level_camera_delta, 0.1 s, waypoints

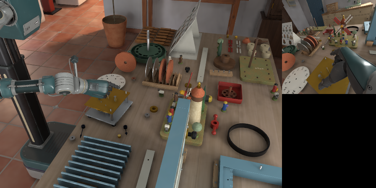R -174 661 897, 12 66 74, 99 0 -16, 72, tips 15 -12 123, 16 106 124, 6 44 74, -10 40 66, -21 39 60. Base. Camera 1622, -1 62 79, 100 2 0

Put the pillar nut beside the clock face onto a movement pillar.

R500497501501500499499t500500501i499500500m500500499l500500500 B499500500
